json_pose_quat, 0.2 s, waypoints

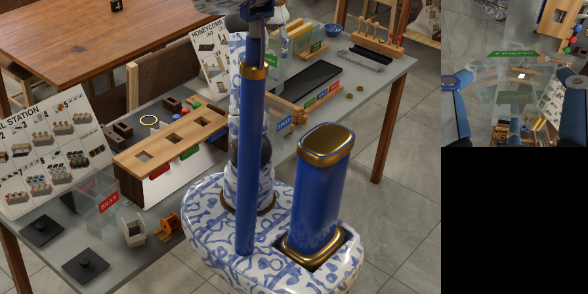R 329 -414 435, 0 0 -100, 96 -29 0, 107, tips 0 -64 147, 55 31 147, -49 29 147. Base. Camera -699 935 1342, 53 -58 -62, -73 -69 1
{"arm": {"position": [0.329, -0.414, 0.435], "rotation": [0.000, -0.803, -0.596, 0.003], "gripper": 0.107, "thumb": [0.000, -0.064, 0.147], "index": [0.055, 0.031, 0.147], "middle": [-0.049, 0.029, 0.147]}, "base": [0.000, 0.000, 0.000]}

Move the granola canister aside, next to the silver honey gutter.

{"arm": {"position": [0.329, -0.414, 0.436], "gripper": 0.092, "thumb": [0.001, -0.038, 0.146], "index": [0.022, 0.006, 0.142], "middle": [-0.025, 0.013, 0.144]}, "base": [-0.003, -0.033, 0.000]}
